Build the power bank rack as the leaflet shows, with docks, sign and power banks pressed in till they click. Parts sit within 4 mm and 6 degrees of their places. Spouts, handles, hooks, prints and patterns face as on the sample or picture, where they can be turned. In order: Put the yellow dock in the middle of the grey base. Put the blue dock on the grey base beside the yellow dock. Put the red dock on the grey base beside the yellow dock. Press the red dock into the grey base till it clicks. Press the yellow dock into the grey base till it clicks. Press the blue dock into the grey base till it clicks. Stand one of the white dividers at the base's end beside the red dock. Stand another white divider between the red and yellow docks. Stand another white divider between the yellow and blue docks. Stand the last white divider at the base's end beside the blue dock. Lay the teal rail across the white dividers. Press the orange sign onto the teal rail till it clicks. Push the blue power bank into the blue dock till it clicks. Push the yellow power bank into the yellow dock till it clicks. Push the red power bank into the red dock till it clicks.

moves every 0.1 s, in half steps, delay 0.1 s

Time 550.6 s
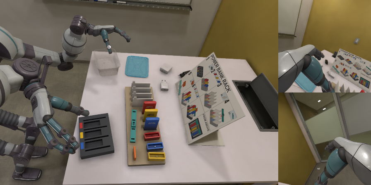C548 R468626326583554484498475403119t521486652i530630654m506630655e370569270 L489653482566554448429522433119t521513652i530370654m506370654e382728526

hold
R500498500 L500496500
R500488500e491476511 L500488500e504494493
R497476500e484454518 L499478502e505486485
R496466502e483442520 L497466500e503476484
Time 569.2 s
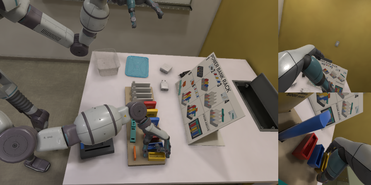C548 R543708338501579439600500501055t521506653i521609655m508555593e413654324 L522596453550554432414522454119t521514652i530370654m506370654e424675506

Rt500504500i500496500
Rt500505500i500496500
Rt500517500i501485500m500500497
Rt501528498i503473498m500499496
Rt502531497i504470497
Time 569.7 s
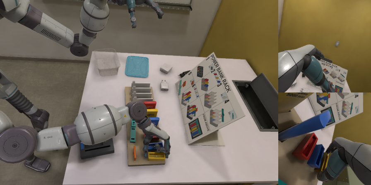C548 R543708338501579439600500501050t521510653i521606655m508555591e413654324 L522596453550554432414522454119t521514652i530370654m506370654e424675506

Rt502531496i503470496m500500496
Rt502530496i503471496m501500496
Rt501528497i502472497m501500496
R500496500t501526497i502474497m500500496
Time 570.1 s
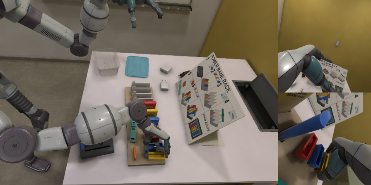C548 R543708338501579439600500501049t522510653i522605655m509554586e413654324 L522596453550554432414522454119t521514652i530370654m506370654e424675506

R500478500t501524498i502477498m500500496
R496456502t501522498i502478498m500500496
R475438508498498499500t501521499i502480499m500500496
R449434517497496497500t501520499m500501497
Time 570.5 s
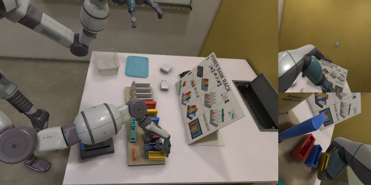C548 R542702338501579439600500501049t522510653i521605655m509554581e412653321 L522596453550554432414522454119t521514652i530370654m506370654e424675506

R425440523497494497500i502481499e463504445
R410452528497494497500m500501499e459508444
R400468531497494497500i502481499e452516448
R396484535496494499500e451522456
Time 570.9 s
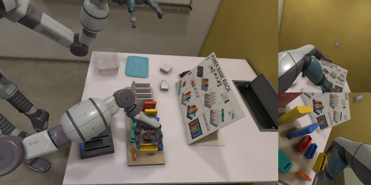C548 R526689344507578437600496506049t522510653i521605655m509555579e403655309 L522596453550554432414522454119t521514652i530370654m506370654e423675506

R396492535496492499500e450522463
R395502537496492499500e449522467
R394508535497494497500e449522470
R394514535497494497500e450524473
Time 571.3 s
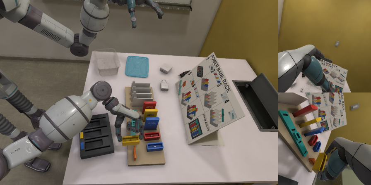C548 R505688352513576436599494513050t522510653i521605655m509555578e392660301 L522596453550554432414522454119t521514652i530370654m506370654e423675506

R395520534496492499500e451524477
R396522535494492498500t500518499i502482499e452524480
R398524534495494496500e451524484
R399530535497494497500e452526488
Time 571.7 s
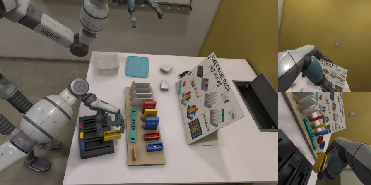C548 R483691359520573435598491519050t521510653i521605655m509555578e381665296 L522596453550554432414522454119t521514652i530370654m506370654e423675506

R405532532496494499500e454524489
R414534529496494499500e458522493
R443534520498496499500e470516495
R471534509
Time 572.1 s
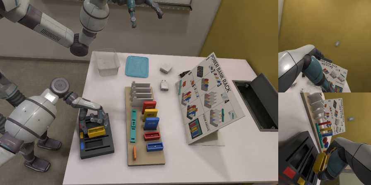C548 R464697366525571434596489524050t521510653i521605655m509555578e372669294 L522596453550554432414522454119t521514652i530370654m506370654e423675506

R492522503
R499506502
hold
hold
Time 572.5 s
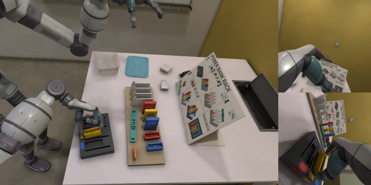C548 R462701366525571435596489524050t521510653i521605655m509555578e371670294 L522596453550554432414522454119t521514652i530370654m506370654e424675506

R499496504497498500500
R498494509
R499498507
R500504503
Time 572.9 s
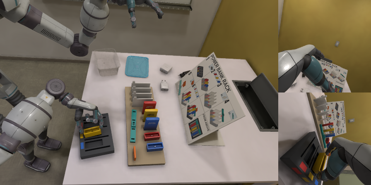C548 R462700367525571434596490525050t521510653i521605655m509555578e372670295 L522596453550554433414522454119t521514652i530370654m506370654e423675506

R500506503
R498504506
hold
R497500503503500500500
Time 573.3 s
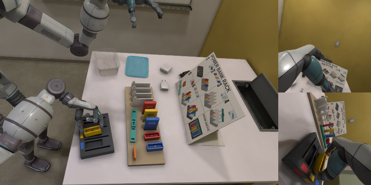C548 R462701368525571434596490525050t521510653i521605655m509555578e372671296 L522596453550554432414522454119t521514652i530370654m506370654e424675506

R497500497507500501500
R497502492512500502500
R498502490513500503500
R499502492512500505500
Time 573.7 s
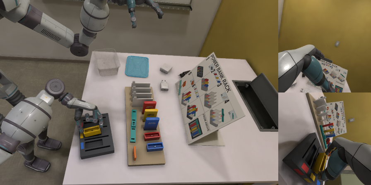C548 R461701367524575438596489525050t521511653i521605655m509555578e369670294 L522596453550554432414522454119t521514652i530370654m506370654e423675506

hold
R500500497503500500500
hold
Rt502518499
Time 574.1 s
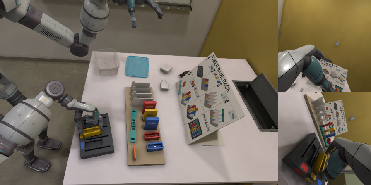C548 R461701367524578442596489524049t521511653i521605655m509555578e368670292 L522596453550554432414522454119t521514652i530370654m506370654e423675506

R500500500500500503500
R501502498501500508500
R504504498500498513500
R504506498498498514500
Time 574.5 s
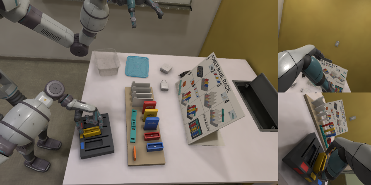C548 R462702367521579442597492524049t521511654i521605655m509555578e369670293 L522596453550554432414522454119t521514652i530370654m506370654e423675506

R504508501498500514500
R503510503
R503514503
hold
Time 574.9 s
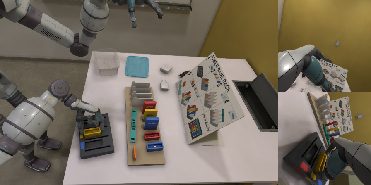C548 R462704367515579441597500525049t522511654i521605655m509555578e371670294 L522596453550554433414522454119t521514652i530370654m506370654e423675506

R500504500
R500500500
hold
Rt500513499i501486499
Rt500505500i500495500
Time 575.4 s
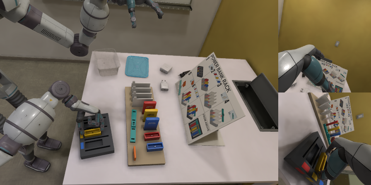C548 R463705367515579441597500525050t522511653i521605655m509555578e371670294 L522596453550554432414522454119t521514652i530370654m506370654e424675506

Rt500499500i500501500
hold
Ri500501500
Rt500499500i500501500
Rt500497500i500503500
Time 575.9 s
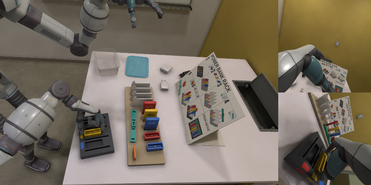C548 R463705367515579441597500525053t522509653i521608655m509555578e371670294 L522596453550554432414522454119t521514652i530370654m506370654e424675506

Rt500493500i500507500m500499504
Ri501506500m500500507
Rm500501509
Rm500500508
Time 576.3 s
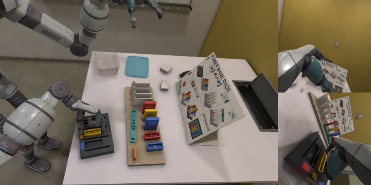C548 R463705367515579441597500525062t522502654i522614655m509555585e371670294 L522596453550554432414522454119t521514652i530370654m506370654e424675506

Rm500499506
Rm500499504
Rm500500503
R500496500
R501476498e512488495
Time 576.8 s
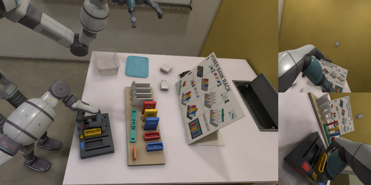C548 R463705367515579441597500525063t522502653i522614655m509554592e371670294 L522596453550554432414522454119t521514652i530370654m506370654e423675506

R508456497e519482493
R538448490e533478502
R570454486500504500500e546478511
R595462481t500501500e555476518
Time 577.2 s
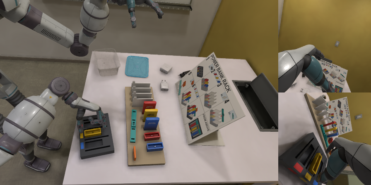C548 R468696365515579441597499525063t522502653i522614655m509555593e378666294 L522596453550554433414522454119t521514652i530370654m506370654e424675506

R606474480500504500500e554478523
R610480478500504500500e555478525
R610486478498504499500e555478528
R610490478498504499500e552480531
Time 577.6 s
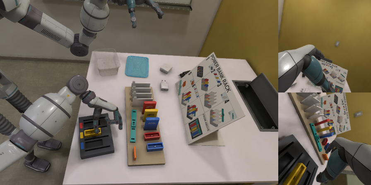C548 R490690361512579440598500521062t522502653i522614655m509555593e390661300 L522596453550554433414522453119t521514652i530370654m506370654e424675506

R612496480501504498500e552480534
R612502480501504498500e550480537
R610510478500504497500e549482542
R610516478500504497500e549484544
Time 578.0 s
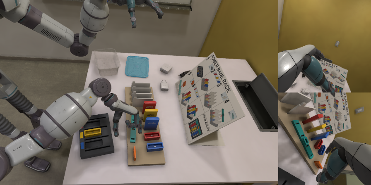C548 R513690356510579440599501517062t522502653i522614655m509555593e401656308 L522596453550554433414522453119t521514652i530370654m506370654e423675506

R608526479500504497500e548484549
R601530481e545484552
R590530484500502497500e539484549
R560534488
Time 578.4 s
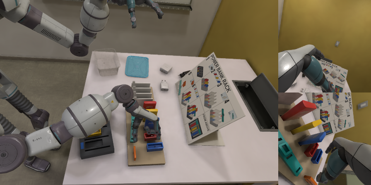C548 R535695352508579439599501513062t522502653i522614655m509555593e412652320 L522596453550554433414522453119t521514652i530370654m506370654e423675506

R531536495500500497500
R511520496
R501508498
hold
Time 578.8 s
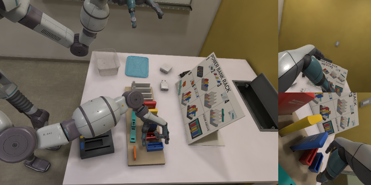C548 R542701350507579439599500513062t522502653i522614655m509555593e413653323 L522596453550554432414522454119t521514652i530370654m506370654e423675506

hold
R502516501
R502530501
R500536500
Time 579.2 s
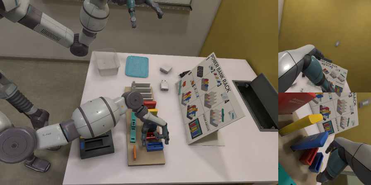C548 R542703350508579439599500513062t522502653i522614655m509555593e413654324 L522596453550554432414522454119t521514652i530370654m506370654e423675506

R500528500
R500518500
hold
hold
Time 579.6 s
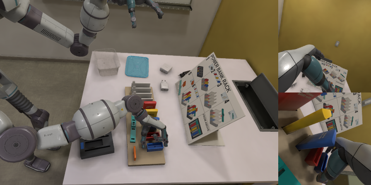C548 R542708350508579439599500513062t522502653i522614655m509555593e412656325 L522596453550554432414522454119t521514652i530370654m506370654e423675506

hold
Rt500501500i500498500
Rt500504500i500495500
Rt500508500i500492500
Rt500510500i500495500
Rt499504500i499495500
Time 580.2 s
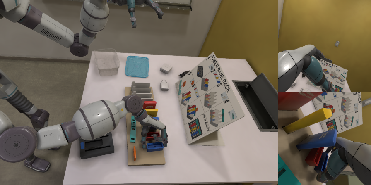C548 R542708350508579439599500513053t522508653i522608655m509555593e412656325 L522596453550554432414522454119t521514652i530370654m506370654e423675506

Rt500503500i500494500
Rt500514500i501482500m500500497
Rt501527498i503472498m500499496
Rt501531497i503470497
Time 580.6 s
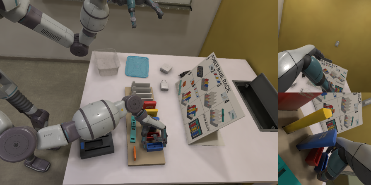C548 R542708350508579439599500513051t522509654i521605655m509555591e412656325 L522596453550554432414522454119t521514652i530370654m506370654e423675506

Rt502532496i503470496m500500496
Rt502531496i503472496m500500496
Rt502528497i503473497m500500496
R500496500t501526497i503474497m500500496
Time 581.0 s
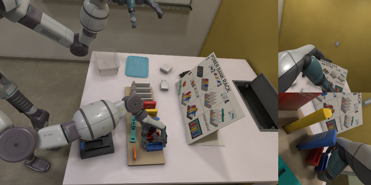C548 R542708350508579439599500513049t522510653i521605655m509554586e412656325 L522596453550554432414522454119t521514652i530370654m506370654e423675506

R499478502t501524498i503476498m500500496
R494456500t500523498i502478498m500500496
R470438501498500499500t500521498i502479498m500500497e491486464
R442432500497498497500i502480498m500501497
